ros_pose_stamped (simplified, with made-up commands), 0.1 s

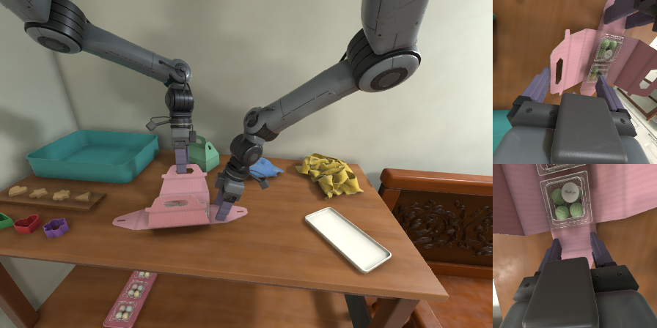R 327 -41 17, -11 33 -94, 95 32 0, 57. L 410 102 101, -32 -10 -94, -90 -29 34, 89. Base. Camera -198 -188 474, 87 12 -48, 16 -99 4
right_pose: {position: {x: 0.3268, y: -0.0410, z: 0.0172}, orientation: {x: -0.576, y: -0.798, z: -0.104, w: 0.144}}
right_gripper: {position: 0.0573}
left_pose: {position: {x: 0.4101, y: 0.1020, z: 0.1009}, orientation: {x: 0.796, y: -0.581, z: -0.101, w: 0.138}}
left_gripper: {position: 0.0886}
base: {forward: 0.0000, left: 0.0000, turn_left: 0.000}

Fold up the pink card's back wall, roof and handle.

right_pose: {position: {x: 0.3253, y: -0.0420, z: 0.0123}, orientation: {x: -0.578, y: -0.797, z: -0.103, w: 0.142}}
right_gripper: {position: 0.0572}
left_pose: {position: {x: 0.3803, y: 0.0931, z: 0.1248}, orientation: {x: 0.796, y: -0.581, z: -0.101, w: 0.139}}
left_gripper: {position: 0.0836}
